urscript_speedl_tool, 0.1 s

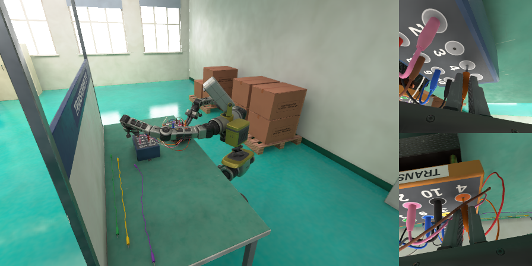R -96 696 1511, -45 75 -49, 73 0 -68, 10. L -469 718 1359, 12 82 56, -97 -1 22, 10. Base. Camera 858, 1 46 89, 100 -2 0

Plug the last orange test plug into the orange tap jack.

speedl(in_tool([0.017, 0.003, 0.020, 0.00, 0.00, 0.00]), a=5) # right
rq_move(255) # right
speedl(in_tool([0.012, 0.000, 0.020, 0.00, 0.00, 0.00]), a=5) # left
rq_move(255) # left
set_base([0.000, 0.000, 0.00])
